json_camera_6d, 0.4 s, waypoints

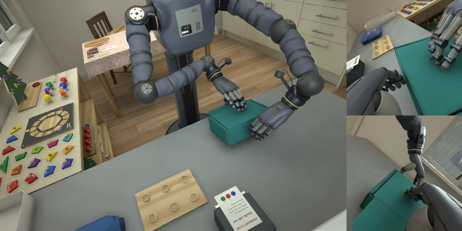R 270 -47 855, 33 88 35, 39 21 -90, 96, tips 15 -10 123, 21 105 125, 4 105 126, -12 106 122, -28 102 104. L 345 48 754, 9 61 79, 91 -36 17, 72, tips 15 -3 124, 21 -91 125, 4 -90 125, -13 -91 122, -27 -89 109. Base. Camera 1410, -17 -74 -65
{"right": {"position": [0.270, -0.047, 0.855], "rotation": [0.860, -0.434, 0.268, 0.387, 0.213, -0.897], "gripper": 0.096, "thumb": [0.015, -0.010, 0.123], "index": [0.021, 0.105, 0.125], "middle": [0.004, 0.105, 0.126], "ring": [-0.012, 0.106, 0.122], "little": [-0.028, 0.102, 0.104]}, "left": {"position": [0.345, 0.048, 0.754], "rotation": [-0.394, -0.706, 0.589, 0.915, -0.365, 0.174], "gripper": 0.072, "thumb": [0.015, -0.003, 0.124], "index": [0.021, -0.091, 0.125], "middle": [0.004, -0.090, 0.125], "ring": [-0.013, -0.091, 0.122], "little": [-0.027, -0.089, 0.109]}, "base": [0.000, 0.000, 0.000]}

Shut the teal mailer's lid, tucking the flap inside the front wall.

{"right": {"position": [0.263, -0.062, 0.848], "rotation": [0.860, -0.433, 0.269, 0.447, 0.385, -0.808], "gripper": 0.096, "thumb": [0.015, -0.016, 0.122], "index": [0.021, 0.105, 0.125], "middle": [0.004, 0.107, 0.125], "ring": [-0.012, 0.107, 0.122], "little": [-0.028, 0.104, 0.103]}, "left": {"position": [0.345, 0.048, 0.754], "rotation": [-0.392, -0.707, 0.589, 0.916, -0.363, 0.173], "gripper": 0.072, "thumb": [0.015, -0.003, 0.124], "index": [0.022, -0.091, 0.125], "middle": [0.004, -0.090, 0.125], "ring": [-0.013, -0.091, 0.122], "little": [-0.027, -0.092, 0.108]}, "base": [0.000, 0.000, 0.000]}
